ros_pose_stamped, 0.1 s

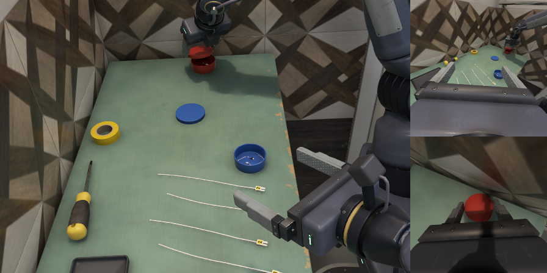R 531 -436 906, 27 -45 -85, -85 -52 0, 69. L 354 164 1052, 70 -69 -18, -70 -71 -2, 110. Camera 375 583 1493, 12 -75 -66, -99 -9 -8
right_pose: {position: {x: 0.5315, y: -0.4365, z: 0.9063}, orientation: {x: 0.839, y: -0.470, z: 0.240, w: 0.136}}
right_gripper: {position: 0.0688}
left_pose: {position: {x: 0.3537, y: 0.1641, z: 1.0520}, orientation: {x: 0.709, y: -0.297, z: 0.594, w: 0.237}}
left_gripper: {position: 0.1100}

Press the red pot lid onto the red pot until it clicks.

right_pose: {position: {x: 0.5300, y: -0.4386, z: 0.9059}, orientation: {x: 0.837, y: -0.473, z: 0.238, w: 0.136}}
right_gripper: {position: 0.0588}
left_pose: {position: {x: 0.3537, y: 0.1642, z: 1.0520}, orientation: {x: 0.709, y: -0.297, z: 0.594, w: 0.237}}
